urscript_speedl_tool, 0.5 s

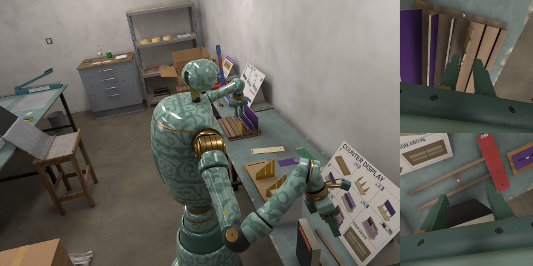R 329 730 622, 35 92 -21, -4 -21 -98, 60. L 160 805 1656, -1 100 0, -98 -1 -18, 23. Base. Camera 933, -6 48 87, 99 13 0

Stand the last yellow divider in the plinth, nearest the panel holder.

speedl(in_tool([0.000, 0.000, 0.000, 0.00, 0.00, 0.00]), a=5) # right
rq_move(116) # right
speedl(in_tool([0.000, 0.000, 0.099, 0.01, -0.01, 0.00]), a=5) # left
rq_move(201) # left
set_base([0.000, 0.000, 0.000])
